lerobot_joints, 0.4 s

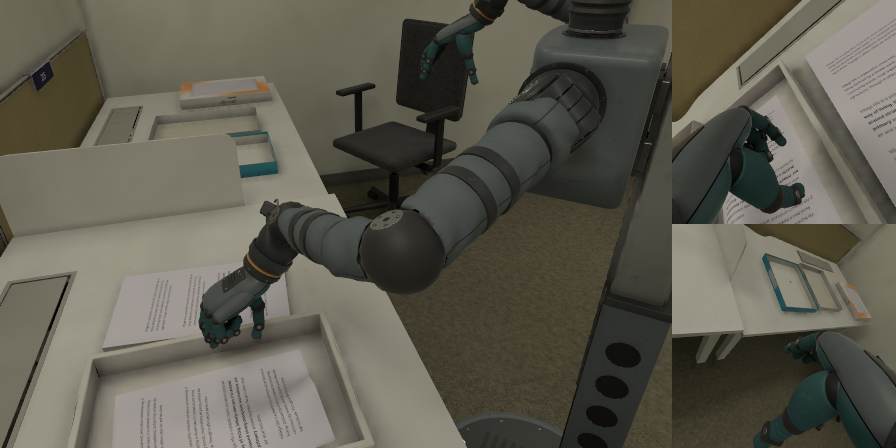R joints 113 90 -83 133 -95 85 -137, 358 -281 1079, 0 0 -100, 100 0 0, 96, tips 15 -12 123, 21 106 124, 4 106 125, -13 107 122, -28 104 102. L joints 43 74 -66 105 33 -68 91, 431 399 822, 0 0 -100, -69 -73 0, 33, tips 15 -14 124, 15 -80 125, 6 -44 74, -10 -40 66, -21 -39 60. Torso joints 723. Camera -34 809 1369, 47 -72 -51, -85 -53 -3
{"right_j1.pos": 113.3, "right_j2.pos": 89.9, "right_j3.pos": -83.2, "right_j4.pos": 132.7, "right_j5.pos": -94.6, "right_j6.pos": 85.0, "right_j7.pos": -137.0, "right_grip.pos": 100, "right_thumb_x.pos": 15.0, "right_thumb_y.pos": -12.0, "right_thumb_z.pos": 123.1, "right_index_x.pos": 21.1, "right_index_y.pos": 105.6, "right_index_z.pos": 124.2, "right_middle_x.pos": 4.0, "right_middle_y.pos": 106.3, "right_middle_z.pos": 125.3, "right_ring_x.pos": -12.5, "right_ring_y.pos": 106.7, "right_ring_z.pos": 121.6, "right_little_x.pos": -28.1, "right_little_y.pos": 104.4, "right_little_z.pos": 102.2, "left_j1.pos": 43.0, "left_j2.pos": 74.0, "left_j3.pos": -66.1, "left_j4.pos": 104.5, "left_j5.pos": 33.3, "left_j6.pos": -68.2, "left_j7.pos": 91.1, "left_grip.pos": 34, "left_thumb_x.pos": 14.7, "left_thumb_y.pos": -14.0, "left_thumb_z.pos": 124.2, "left_index_x.pos": 15.2, "left_index_y.pos": -79.8, "left_index_z.pos": 125.4, "left_middle_x.pos": 6.4, "left_middle_y.pos": -43.9, "left_middle_z.pos": 74.1, "left_ring_x.pos": -9.8, "left_ring_y.pos": -39.8, "left_ring_z.pos": 66.3, "left_little_x.pos": -21.4, "left_little_y.pos": -38.7, "left_little_z.pos": 59.8, "t1.pos": 722.7}

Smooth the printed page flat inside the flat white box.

{"right_j1.pos": 113.3, "right_j2.pos": 89.8, "right_j3.pos": -83.2, "right_j4.pos": 132.7, "right_j5.pos": -94.7, "right_j6.pos": 85.0, "right_j7.pos": -137.0, "right_grip.pos": 100, "right_thumb_x.pos": 14.9, "right_thumb_y.pos": -12.0, "right_thumb_z.pos": 123.1, "right_index_x.pos": 21.1, "right_index_y.pos": 105.6, "right_index_z.pos": 124.3, "right_middle_x.pos": 3.9, "right_middle_y.pos": 106.3, "right_middle_z.pos": 125.3, "right_ring_x.pos": -12.6, "right_ring_y.pos": 106.7, "right_ring_z.pos": 121.6, "right_little_x.pos": -28.1, "right_little_y.pos": 104.3, "right_little_z.pos": 102.2, "left_j1.pos": 36.2, "left_j2.pos": 73.5, "left_j3.pos": -68.5, "left_j4.pos": 99.5, "left_j5.pos": 27.3, "left_j6.pos": -59.6, "left_j7.pos": 96.1, "left_grip.pos": 35, "left_thumb_x.pos": 14.8, "left_thumb_y.pos": -13.7, "left_thumb_z.pos": 124.2, "left_index_x.pos": 15.2, "left_index_y.pos": -79.6, "left_index_z.pos": 125.5, "left_middle_x.pos": 6.3, "left_middle_y.pos": -43.1, "left_middle_z.pos": 74.1, "left_ring_x.pos": -9.8, "left_ring_y.pos": -39.9, "left_ring_z.pos": 65.7, "left_little_x.pos": -21.0, "left_little_y.pos": -38.7, "left_little_z.pos": 59.2, "t1.pos": 722.8}
